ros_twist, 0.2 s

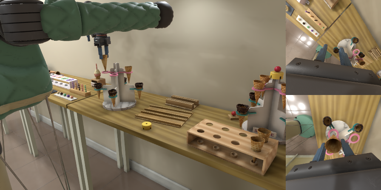R 625 207 330, 0 0 -100, 94 34 0, 49. L 672 413 424, -1 0 -100, 64 -77 -1, 39. Base. Camera -132 -1004 555, 62 71 -33, 74 -67 -4

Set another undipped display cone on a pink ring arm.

right_twist: {linear: {x: 0.002, y: -0.004, z: -0.116}, angular: {x: -0.07, y: 0.01, z: -0.04}}
right_gripper: {position: 0.045}
left_twist: {linear: {x: 0.000, y: 0.000, z: 0.000}, angular: {x: 0.00, y: 0.00, z: 0.00}}
left_gripper: {position: 0.039}
cmd_vel: {linear: {x: 0.000, y: 0.000}, angular: {z: 0.00}}
